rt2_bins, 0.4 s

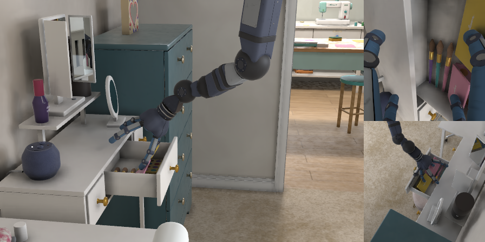R 367 -212 103, 67 -10 -74, -41 77 -48, 150, tips 0 -86 147, 86 0 147, 0 86 147, -86 0 147. Base. Camera 219 1155 625, -1 -95 -31, -100 1 0

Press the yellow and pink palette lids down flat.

0 120 129 108 128 116 128 0 128 128 128 128 128 128 128 128 128 128 128 128 128 128 128
